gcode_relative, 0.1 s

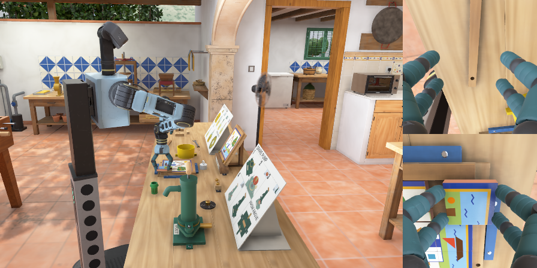R 308 -14 41, -4 -9 -100, -91 41 0, 52, tips 19 -34 131, 19 35 131, -19 34 131, -19 -34 131. L 513 426 108, 0 0 -100, 81 -58 0, 66, tips 18 41 131, 19 -41 131, -19 -41 131, -19 41 131. Base. Camera -265 -1492 706, 47 84 -29, 88 -48 1

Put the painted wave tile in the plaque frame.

T1 G91 G1 X0.6 Y2.1 Z-1.2 A0.0 B0.0 C0.0 S37.6
